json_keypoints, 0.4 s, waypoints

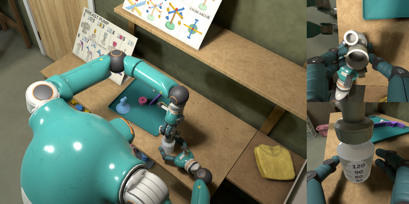R 362 -108 44, 27 91 -31, 96 -29 0, 70, tips 0 -44 145, 12 42 147, -12 43 146. L 365 -102 168, -2 1 -100, 100 -1 -2, 35, tips 0 26 145, 12 -26 146, -12 -26 146. Base. Camera -212 -392 1176, 51 35 -79, 62 -78 6
{"right": {"points": [329.4, -216.7, 81.7, 319.5, -94.8, 43.9, 405.2, -120.6, 44.2], "thumb": [0.0, -43.9, 145.3], "index": [11.5, 42.4, 146.6], "middle": [-11.5, 42.9, 146.4]}, "left": {"points": [367.1, -102.8, 287.7, 392.0, -101.9, 167.2, 337.2, -101.3, 168.3], "thumb": [0.0, 26.3, 144.8], "index": [11.5, -25.6, 146.3], "middle": [-11.5, -25.6, 146.2]}, "base": [0.0, 0.0, 0.000]}

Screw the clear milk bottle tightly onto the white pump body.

{"right": {"points": [329.3, -216.8, 81.6, 324.0, -96.2, 43.8, 400.6, -119.2, 44.1], "thumb": [0.0, -38.9, 145.3], "index": [11.5, 37.4, 146.6], "middle": [-11.5, 37.9, 146.4]}, "left": {"points": [365.7, -100.0, 287.6, 375.9, -84.9, 167.3, 351.2, -116.2, 167.9], "thumb": [0.0, 3.8, 136.4], "index": [11.5, -6.8, 140.3], "middle": [-11.5, -6.9, 140.3]}, "base": [-0.1, 0.0, 0.000]}
